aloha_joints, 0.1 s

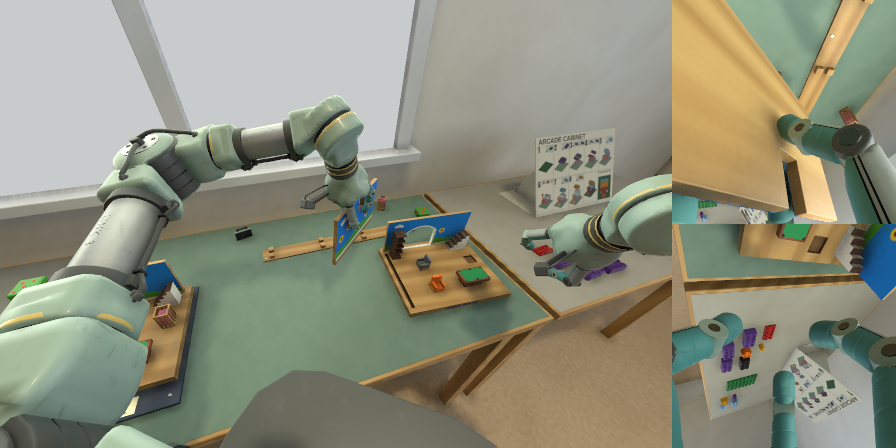R joints 104 54 -99 115 90 -88 76, 581 -280 228, 59 -4 -81, 78 28 56, 49, tips 0 -41 146, 25 15 147, -24 14 147. L joints 98 34 -83 104 -133 106 114, 565 129 247, 37 -8 -93, 22 98 0, 22, tips 0 3 145, 21 -16 149, -22 -17 149. Torso joints 304. Base. Camera 109 25 590, 74 24 -63, 31 -95 0
[1.708, 0.602, -1.441, 1.820, -2.326, 1.853, 1.984, 0.16, 0.000, 0.003, 0.145, 0.021, -0.016, 0.149, -0.022, -0.017, 0.149, 1.823, 0.946, -1.732, 2.010, 1.579, -1.537, 1.323, 0.35, 0.000, -0.041, 0.146, 0.025, 0.015, 0.147, -0.024, 0.014, 0.147, 0.304, 0.000, 0.000, 0.000]

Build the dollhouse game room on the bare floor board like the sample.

[1.675, 0.530, -1.459, 1.997, -2.462, 1.985, 2.379, 0.13, 0.000, -0.012, 0.136, 0.019, -0.007, 0.147, -0.018, -0.007, 0.147, 1.823, 0.946, -1.732, 2.009, 1.579, -1.536, 1.322, 0.34, 0.000, -0.041, 0.146, 0.024, 0.014, 0.147, -0.025, 0.014, 0.146, 0.304, 0.000, 0.000, 0.000]
